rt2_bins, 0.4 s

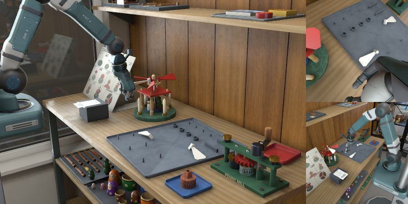R 523 2 152, 6 59 -81, 18 -80 -57, 11, tips 16 28 124, 16 65 125, 6 43 74. Base. Camera -173 -1428 637, 48 82 -31, 86 -51 -3

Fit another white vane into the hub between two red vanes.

0 127 86 109 135 143 25 227 128 128 128 128 128 128 128 128 128 128 128 128
